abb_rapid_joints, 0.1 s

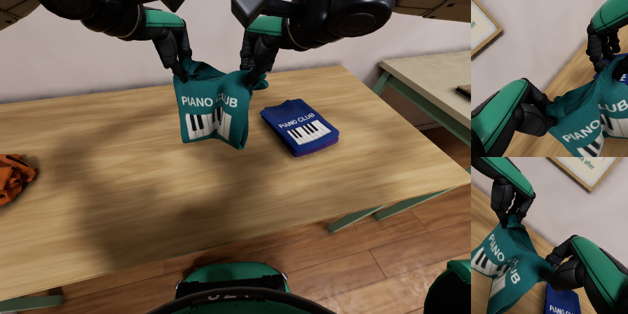R joints 120 55 -94 129 63 -63 68, 484 -61 271, 22 16 -96, 92 28 26, 4, tips 20 39 124, 21 59 127, 5 57 125, -13 51 122, -28 53 109. L joints 94 51 -67 121 62 -73 52, 516 73 268, 17 -14 -98, -93 31 -20, 4, tips 13 -34 125, 22 -52 126, 2 -53 127, -13 -49 123, -28 -49 109. Torso joints 222. Base. Camera 144 -6 463, 59 -5 -81, -7 -100 1
T_ROB_R: MoveAbsJ [119.7,54.7,-93.9,129.0,63.5,-63.0,68.4], vmax, fine, tool0;
T_ROB_R: g_MoveTo 4.2;
T_ROB_R: Set_thumb [20.1,39.0,124.2];
T_ROB_R: Set_index [21.2,59.4,127.1];
T_ROB_R: Set_middle [4.8,57.0,124.8];
T_ROB_R: Set_ring [-12.7,50.6,121.8];
T_ROB_R: Set_little [-27.9,52.8,109.3];
T_ROB_L: MoveAbsJ [93.7,50.9,-67.4,120.6,62.0,-73.1,52.5], vmax, fine, tool0;
T_ROB_L: g_MoveTo 3.6;
T_ROB_L: Set_thumb [13.2,-33.7,124.9];
T_ROB_L: Set_index [22.0,-52.1,126.2];
T_ROB_L: Set_middle [2.4,-52.5,126.7];
T_ROB_L: Set_ring [-13.1,-49.4,122.8];
T_ROB_L: Set_little [-28.0,-49.3,109.0];
Set_torso [222.4];
Set_base [0.0,0.0,0.0];

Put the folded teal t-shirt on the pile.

T_ROB_R: MoveAbsJ [118.6,58.4,-93.3,127.8,67.9,-57.2,58.8], vmax, fine, tool0;
T_ROB_R: g_MoveTo 0.0;
T_ROB_R: Set_thumb [22.1,80.8,98.3];
T_ROB_R: Set_index [18.9,30.1,113.0];
T_ROB_R: Set_middle [5.0,46.5,119.4];
T_ROB_R: Set_ring [-12.4,50.8,121.1];
T_ROB_R: Set_little [-27.8,53.2,109.3];
T_ROB_L: MoveAbsJ [95.1,48.6,-68.3,122.9,58.3,-79.1,60.5], vmax, fine, tool0;
T_ROB_L: g_MoveTo 0.0;
T_ROB_L: Set_thumb [22.1,-81.8,98.0];
T_ROB_L: Set_index [17.7,-24.0,111.7];
T_ROB_L: Set_middle [5.5,-36.2,117.3];
T_ROB_L: Set_ring [-12.6,-47.8,121.8];
T_ROB_L: Set_little [-27.8,-49.6,109.3];
Set_base [0.0,-0.1,0.0];
